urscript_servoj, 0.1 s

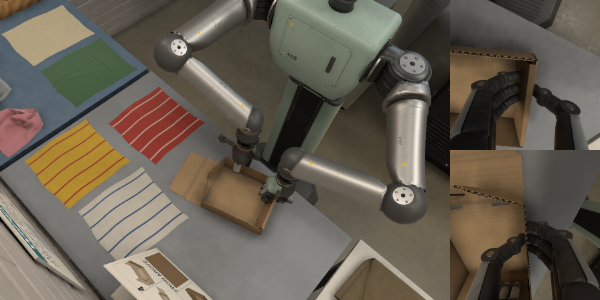R joints 93 9 -123 118 -60 -13 2, 346 -35 46, 2 0 -100, -98 -22 -2, 0, tips 0 -5 143, 23 9 145, 0 10 145, -23 10 145. L joints 85 32 -115 123 -67 -19 101, 363 128 44, 1 -3 -100, -23 97 -3, 14, tips 0 17 141, 23 -15 144, 0 -15 145, -23 -15 145. Torso joints 786. Base. Camera 917 223 1202, -44 -25 -86, -61 78 8
servoj([1.6210, 0.1633, -2.1458, 2.0659, -1.0407, -0.2322, 0.0390]) # right
rq_move(255) # right
set_thumb([0.000, -0.005, 0.143]) # right
set_index([0.023, 0.009, 0.145]) # right
set_middle([0.000, 0.010, 0.145]) # right
set_ring([-0.023, 0.010, 0.145]) # right
servoj([1.4767, 0.5620, -2.0050, 2.1406, -1.1678, -0.3380, 1.7594]) # left
rq_move(226) # left
set_thumb([0.000, 0.017, 0.141]) # left
set_index([0.023, -0.015, 0.144]) # left
set_middle([0.000, -0.015, 0.145]) # left
set_ring([-0.023, -0.015, 0.145]) # left
set_torso([0.786])
set_base([0.000, 0.000, 0.0000])

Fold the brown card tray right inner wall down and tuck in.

servoj([1.6135, 0.1592, -2.1506, 2.0587, -1.0360, -0.2388, 0.0344]) # right
set_thumb([0.000, 0.015, 0.132]) # right
set_index([0.023, -0.003, 0.140]) # right
set_middle([0.000, -0.001, 0.140]) # right
set_ring([-0.023, 0.000, 0.141]) # right
servoj([1.4742, 0.5588, -2.0081, 2.1367, -1.1680, -0.3399, 1.7589]) # left
rq_move(255) # left
set_thumb([0.000, -0.004, 0.133]) # left
set_index([0.023, -0.008, 0.142]) # left
set_middle([0.000, -0.004, 0.141]) # left
set_ring([-0.023, -0.005, 0.141]) # left
set_torso([0.785])
set_base([0.000, 0.000, 0.0002])
